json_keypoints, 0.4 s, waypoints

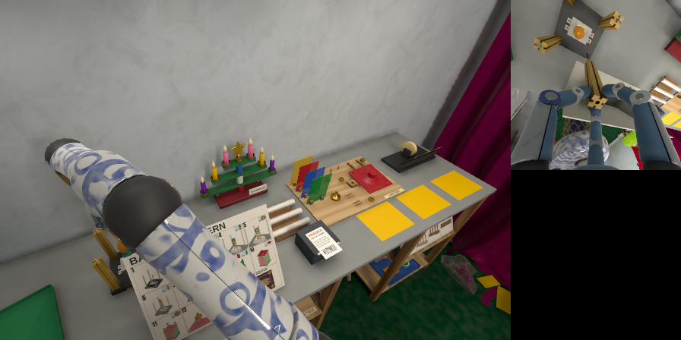R 567 237 291, -1 -16 -99, -4 -99 16, 21, tips 0 -18 145, 17 10 146, -16 9 146. Base. Camera 16 113 858, 68 -34 -65, -45 -89 0
{"arm": {"points": [568.8, 256.0, 409.0, 568.1, 257.3, 287.3, 566.6, 216.8, 293.8], "thumb": [0.0, -18.0, 145.4], "index": [17.1, 9.6, 145.7], "middle": [-15.7, 8.7, 146.2]}, "base": [0.0, 0.0, 0.000]}

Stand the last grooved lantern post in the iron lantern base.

{"arm": {"points": [569.9, 257.9, 348.6, 568.4, 250.6, 228.1, 567.7, 225.3, 232.4], "thumb": [0.0, -16.4, 144.4], "index": [4.2, 7.2, 140.8], "middle": [-2.7, 6.6, 141.3]}, "base": [0.0, 0.1, 0.000]}
